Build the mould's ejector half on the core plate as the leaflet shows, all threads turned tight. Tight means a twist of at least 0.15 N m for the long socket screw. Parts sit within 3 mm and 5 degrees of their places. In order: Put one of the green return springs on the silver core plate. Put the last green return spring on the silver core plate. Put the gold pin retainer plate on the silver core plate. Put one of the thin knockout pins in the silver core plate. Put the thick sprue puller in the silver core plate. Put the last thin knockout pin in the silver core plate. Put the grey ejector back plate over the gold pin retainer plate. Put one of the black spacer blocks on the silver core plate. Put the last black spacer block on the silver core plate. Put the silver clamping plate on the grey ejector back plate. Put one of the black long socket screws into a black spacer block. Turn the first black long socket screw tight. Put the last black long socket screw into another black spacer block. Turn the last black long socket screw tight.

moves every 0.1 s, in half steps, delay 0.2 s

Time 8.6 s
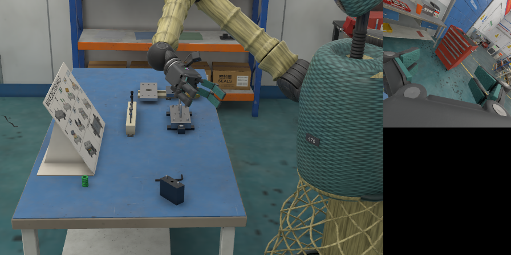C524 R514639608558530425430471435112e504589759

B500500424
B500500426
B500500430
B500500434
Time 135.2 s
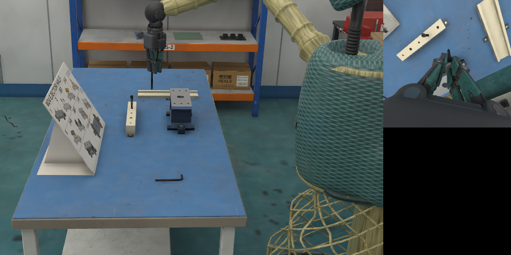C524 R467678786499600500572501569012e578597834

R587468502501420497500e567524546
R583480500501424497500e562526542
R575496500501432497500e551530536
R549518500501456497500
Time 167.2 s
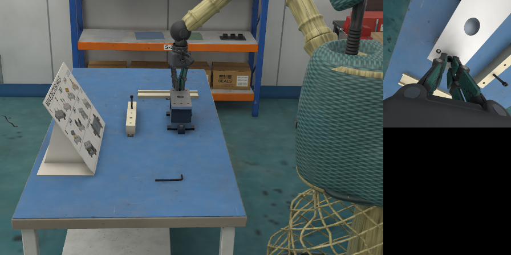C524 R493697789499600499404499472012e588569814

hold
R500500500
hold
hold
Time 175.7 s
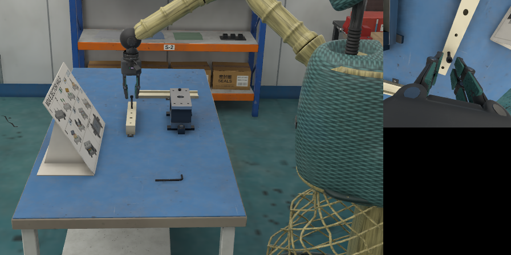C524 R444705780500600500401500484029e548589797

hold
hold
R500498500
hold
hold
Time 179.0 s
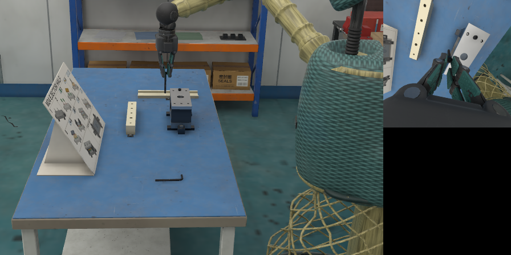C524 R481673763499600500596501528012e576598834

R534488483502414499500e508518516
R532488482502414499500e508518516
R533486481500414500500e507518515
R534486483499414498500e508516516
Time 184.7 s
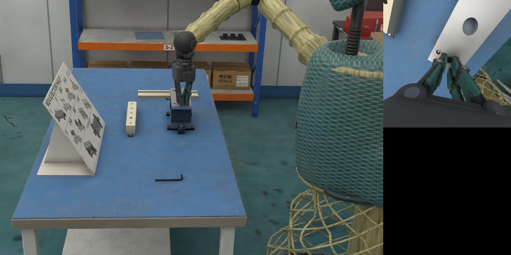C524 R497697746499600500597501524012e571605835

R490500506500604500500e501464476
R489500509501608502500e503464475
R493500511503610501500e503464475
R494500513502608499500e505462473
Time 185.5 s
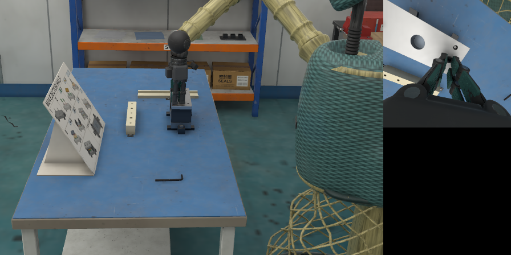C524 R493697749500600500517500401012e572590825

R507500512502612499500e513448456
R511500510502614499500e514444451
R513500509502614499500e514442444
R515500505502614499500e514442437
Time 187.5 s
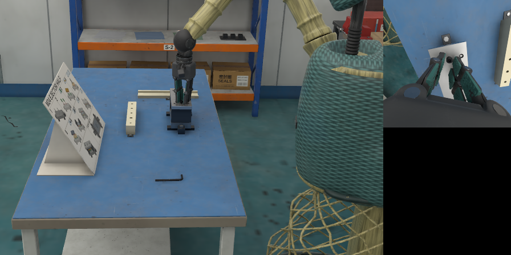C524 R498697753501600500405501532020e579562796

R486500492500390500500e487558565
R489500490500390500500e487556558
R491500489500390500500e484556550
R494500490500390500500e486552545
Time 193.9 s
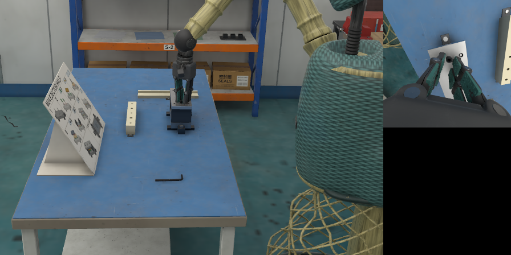C524 R498697753500600500410500544020e580561795

R496498500500452500500e498524539
R489498502500410500500e493546571
R485500502500392500500e488558578
R485500498500390500500e485560571
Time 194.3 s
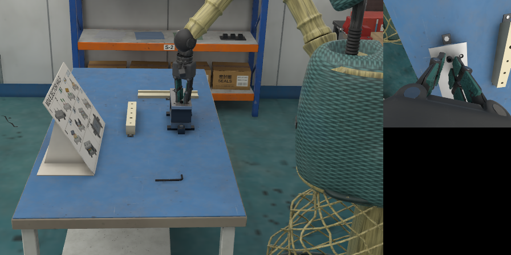C524 R498697753500600500407500537020e580564799

R489500493500390500500e485560562
R489500490500390500500e484556553
R490502492500390500500e484554546
R493502488500390500500e485552540
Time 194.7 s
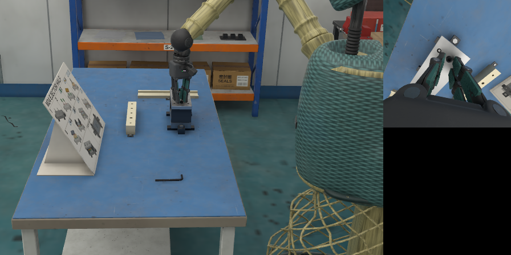C524 R495696753500600500414499448020e577576815

R496500486500390500500e486550535
R498500485500390500500e486546530
R502500485500390500500e487542527
R504500483500390500500e487540525
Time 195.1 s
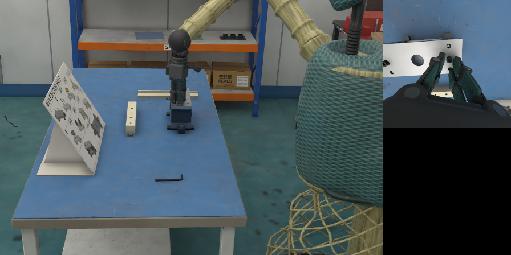C524 R493696750500600499482499402020e574588824

R508500486500392500500e491538523
R510500489500394500500e494536520
R509500492500394500500e495534522
R512500493500396500500e497534521
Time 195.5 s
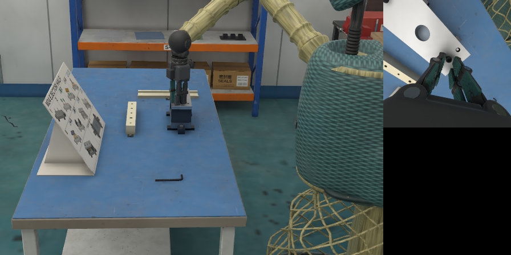C524 R494696747500600500562500421020e571597829

R513500494500396500500e499532522
R513500499500394500500e501532521
R513500501500394500500e504530521
R514500503500396500500e504532521
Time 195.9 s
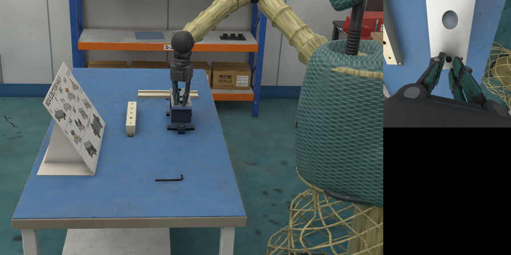C524 R496696746500600500600500491020e570604834

R510500505500396500500e506530520
R510500508500398500500e506526517
R508500509502400499500e505528518
R506500510502400499500e505528518
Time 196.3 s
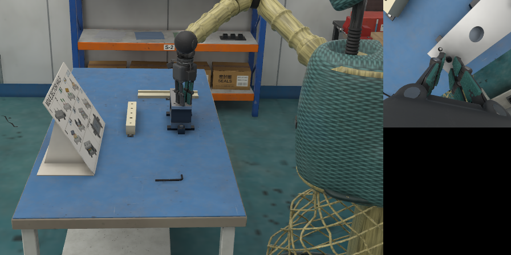C524 R499696747499600500575501566020e571611839

R503502512499400498500e506528517
R500500512499400498500e505528516
R499502510500406500480
R499502506500442500500
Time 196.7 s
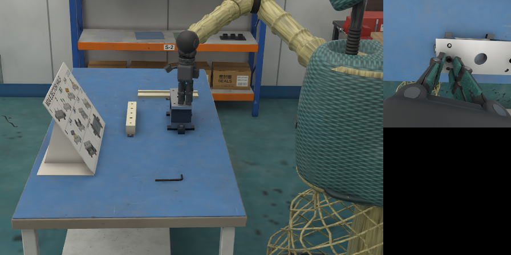C524 R500696750499600500508500600020e573617843

R500500500500480500500
hold
R502500499
hold
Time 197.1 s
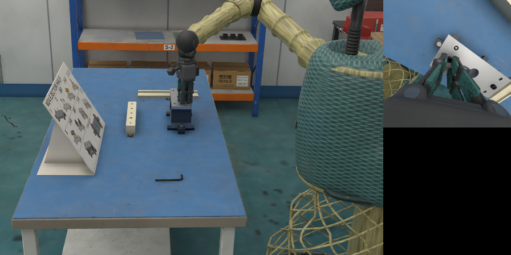C524 R500697751499600500464500593011e573620844

hold
R501500494500544500500
R501500487500586500500e494480487
R500500486500600500500e493480485
R499500487500602500500e493478485
R496500486500602500500e491476482
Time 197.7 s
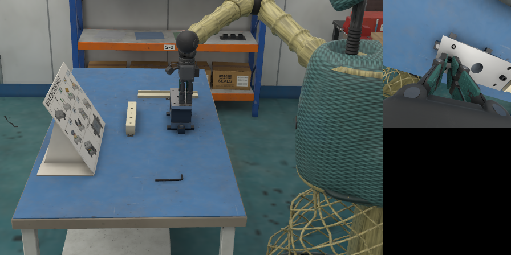C524 R500697750499600500495500600011e573617843

R493500488500600500500e493474481
R492500491500600500500e494472480
R490500492500602500500e494472480
R490500495500604500500e494470480
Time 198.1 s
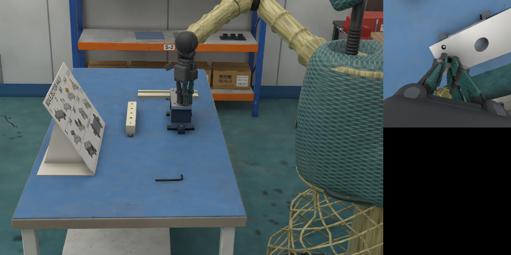C524 R499697747500600500567500575011e571612839

R488500496500606500500e496470479
R487500499500606500500e497470481
R488500503500606500500e500470481
R489500505500606500500e502468480
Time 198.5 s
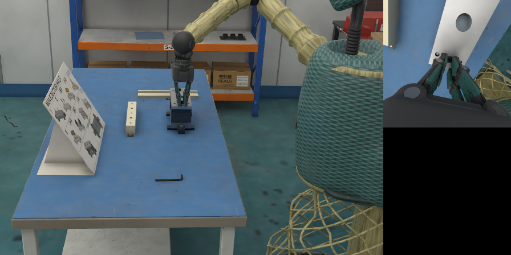C524 R497697746500600500600500504011e570605835

R490500506501604502500e503468479
R492500510501604502500e505466478
R493500511500608500500e508462476
R496500512502610499500e510460475
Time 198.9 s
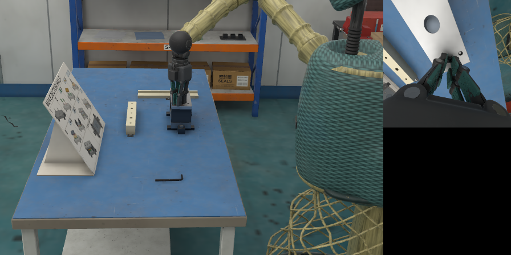C524 R494697747500600499572500430011e571599831

R500500514502610499500e512460474
R501500513502610499500e512454471
R506500513502610499500e512452466
R507500512502610499500e514450463
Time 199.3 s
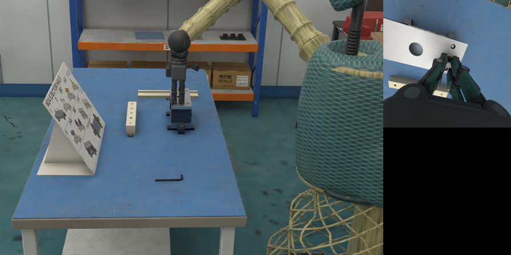C524 R493697750500600499496499400011e573590826

R511500510502610499500e514448455
R511500507502610499500e513444449
R515500505502610499500e510442441
R515500502502610499500e509440433
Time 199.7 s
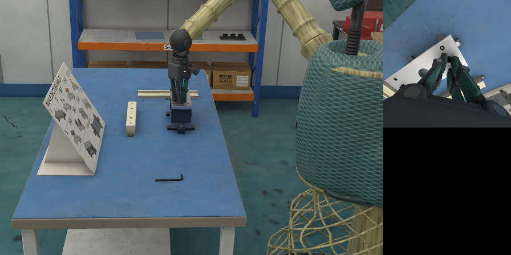C524 R494697752499600499429499429011e576580818

R514500500502610499500e509442424
R512498497501602497510e508448422
R509498499501562497508e503468448
R503498501502522499500e500488481
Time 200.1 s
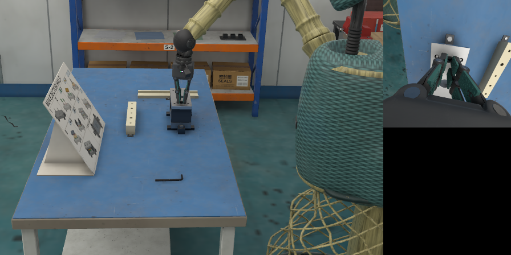C524 R497697753499600499402499518011e579567804

hold
hold
hold
R494498499500450500500e495524536
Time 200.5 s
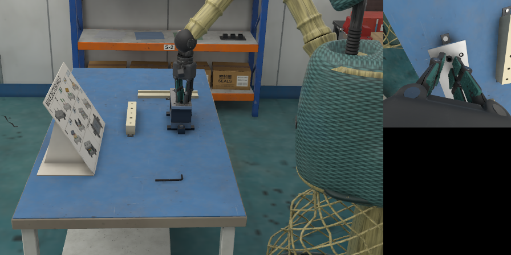C524 R498697753500600500411500545019e580563798

R488498500500404500500e491550572
R485500502500390500500e489560576
R486500500500390500500e488560567
R487500491500390500500e485558559
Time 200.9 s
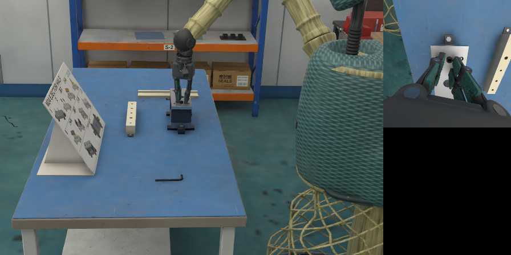C524 R497697753499600500400499510020e579568805

R489500490500388500500e483558551
R489502490500388500500e483554544
R493502488500390500500e484552538
R496500486500390500500e485548533
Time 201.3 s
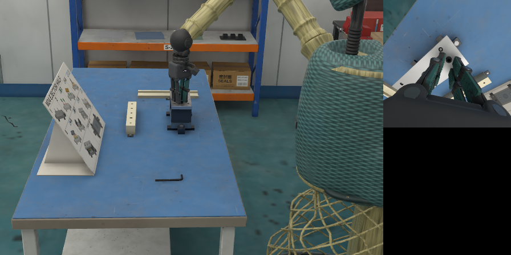C524 R494697752500600500428499431020e576581819

R498500485500388500500e488544529
R502500485500390500500e487540525
R505500485500394500500e489540524
R506500487500394500500e491536520
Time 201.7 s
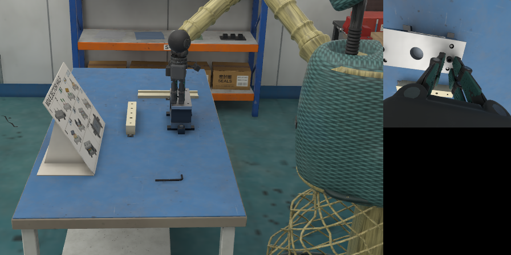C524 R493697750500600500505500400020e572591826

R509500487500394500500e494534520
R511500491500396500500e496534519
R512500493500396500500e497534521
R512500497500394500500e499532522
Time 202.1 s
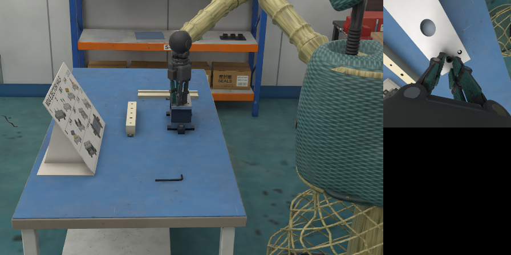C524 R494697747500600500576500435020e570600831

R513500499500394500500e500530519
R514500500500396500500e503530519
R514502503500398500500e505530518
R510500505500398500500e505528518
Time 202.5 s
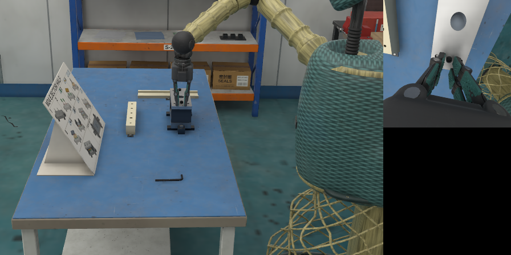C524 R497696746499600500599501511019e570607836

R510500508500398500500e506526517
R508500509502400499500e506526517
R506500510502400499500e502530515
R503500512499400498500e506528517
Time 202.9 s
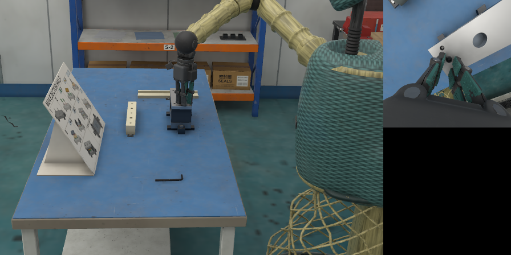C524 R499697747499600500570501572020e572613840

R500500512499400498500e505524516
R499502510500404500480e503524512
R499502506500432500500
R499502503500472500500
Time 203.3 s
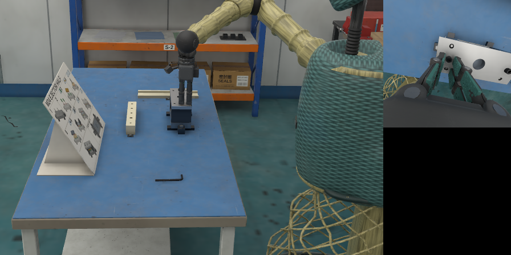C524 R500697750500600500490500600019e573619844

hold
hold
hold
R501500494500542500500
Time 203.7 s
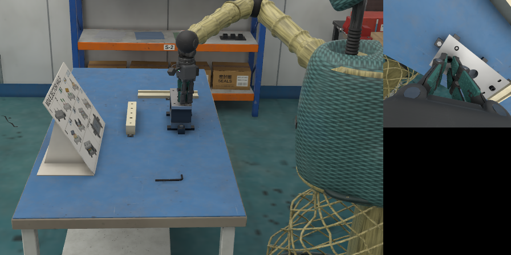C524 R500697751499600500461500592012e573621845

R503500489500584500500e495482489
R500500486500598500500e493480485
R499500487500600500500e492478484
R496500486500602500500e492474484
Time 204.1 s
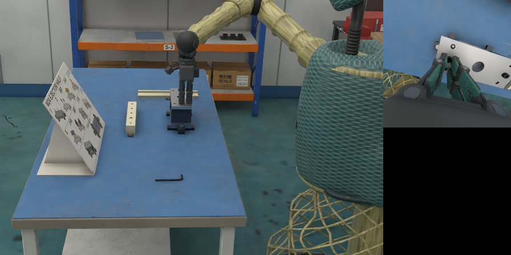C524 R500697750499600500501500600012e573619844

R493500488500600500500e493472481
R492500491500600500500e493474481
R490500492500600500500e493476481
R489500493500602500500e494472480
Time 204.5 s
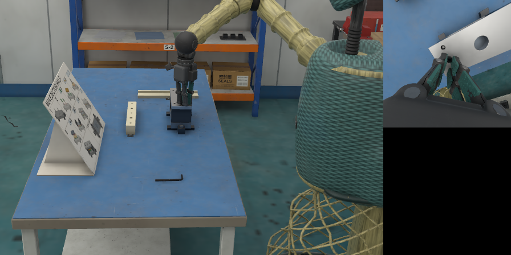C524 R499697747500600500570500571012e571613840

R488500496500604500500e496470479
R487500499500604500500e497470481
R487500501500606500500e500470481
R489500505501606502500e502470480
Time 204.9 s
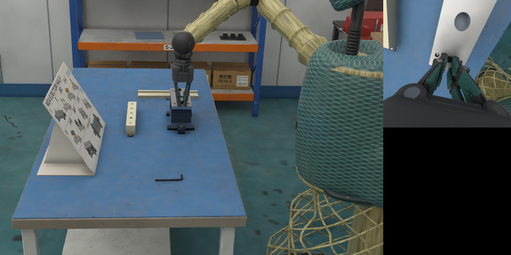C524 R496697746500600499600500500012e570607836

R490500506501606502500e504468481
R491500508500606500500e503466479
R493500511500606500500e506464480
R496498512502606499500e508464479
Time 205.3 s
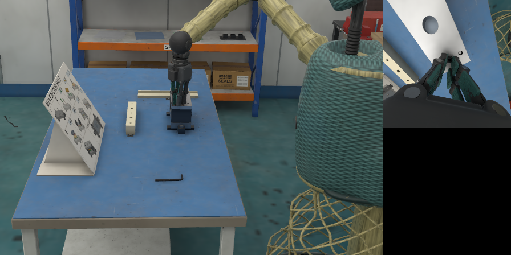C524 R494697747500600499568500427012e570600831

R499498513502606499500e511462476
R501498513502606499500e512458474
R503498512502606499500e512454471
R507498512502610499500e515452467
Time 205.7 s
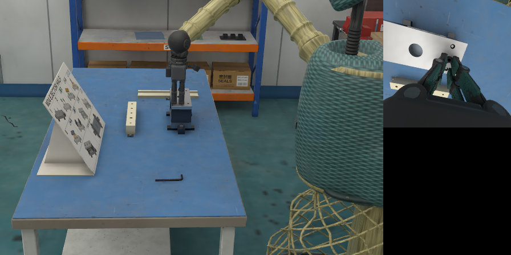C524 R493697750500600499493499400012e572592827

R509498511502612499500e516448462
R513498509502610499500e514446455
R513498506502610499500e514444447
R514498503502610499500e512442440
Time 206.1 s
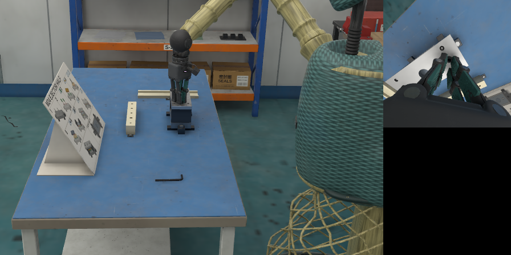C524 R494697753499600499421499439012e576582820

R514498500502610499500e509440433
R515498498501612497510e508440422
R511498498501582497508e505456437
R504496500502536499500e503482472
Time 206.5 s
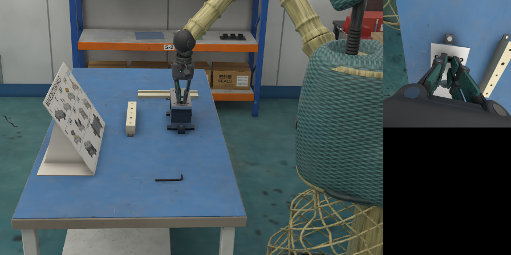C524 R497698753499600499402499519012e579570808

R501498502
hold
hold
R498500497500490500500
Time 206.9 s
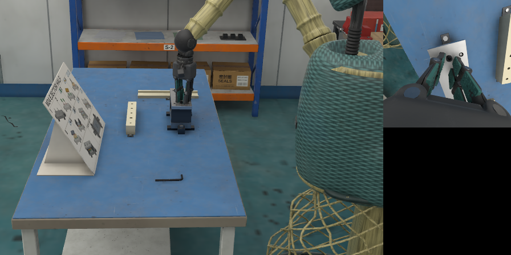C524 R498697753499600500411500545020e580564800

R493498497500450500500
R489498497500408500500e490546563
R487500494500390500500e488560574
R490500492500388500500e487560565
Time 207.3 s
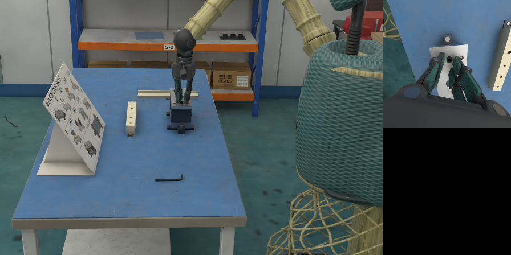C524 R497697753499600500402499520020e579566803

R495500489500386500500e489558557
R498500489500386500500e489554550
R500500493500390500500e490552544
R503500493500392500500e492548540
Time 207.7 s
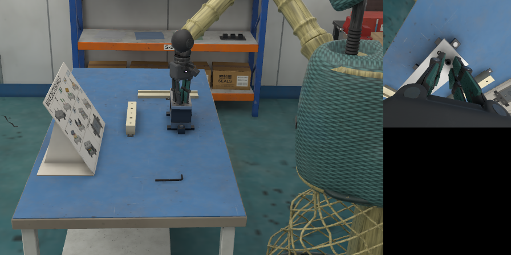C524 R496697751499600500422499438020e577579817

R506500494500394500500e493546538
R506500494500394500500e494544535
R505502497500394500500e495542529
R502502499500396500500e495540527
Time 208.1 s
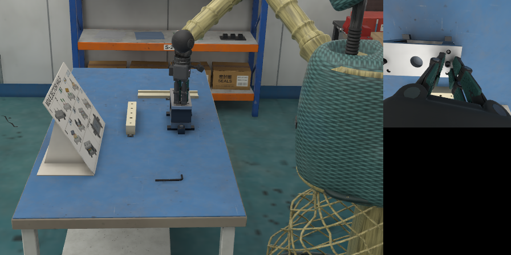C524 R496696750499600499494499400020e575590827

R500500500500398500500e493538523
R499500498500398500500e494536520
R501500497502396499500
R500500500500396500500e495534518
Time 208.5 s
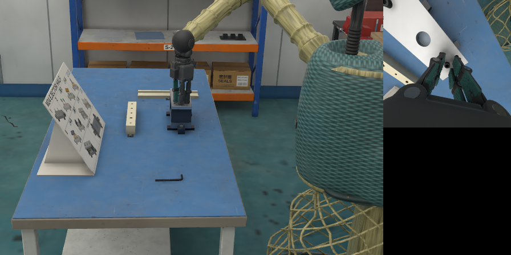C524 R497697750500600499567500426020e574598833

R500500500500398500500
R500500500500398500500e495532518
R501500497500398500500
R501500497500398500500e497530514
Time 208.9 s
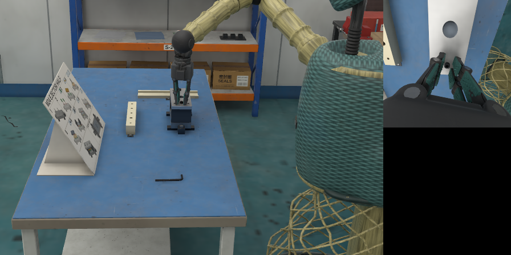C524 R496697750500600500600500496020e573605836

R502500499500398500500
R500500500500398500500e495528510
R499498498500396500500
R500502500500396500500e496524509
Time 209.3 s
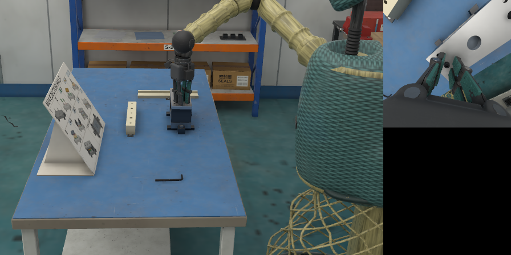C524 R497697750500600500579500561020e572612839

R500502500500398500500
R502502499500418500480e497520507
R502500499500458500500
hold
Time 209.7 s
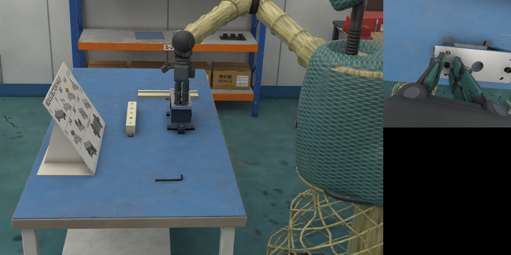C524 R496697750499600500504500600020e571617841

hold
hold
hold
hold
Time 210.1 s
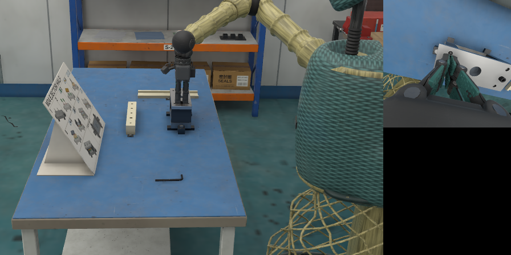C524 R496697750499600500493500600003e571618842

hold
R500500500500544500500
R500502500500586500500e503480493
R502500499502600499500e500482493
R502500499502602499500
R502500499500600500500e503476489
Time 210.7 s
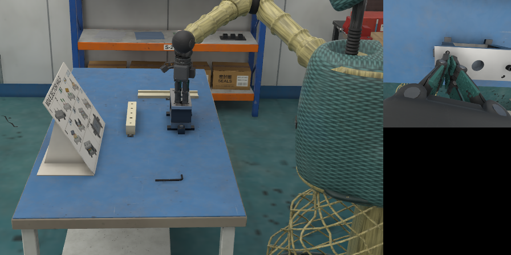C524 R496697750499600500525500597003e571616841

R502500499500600500500
R500500500500600500500e503476489
R502500499500600500500
R502500499500602500500e503474486
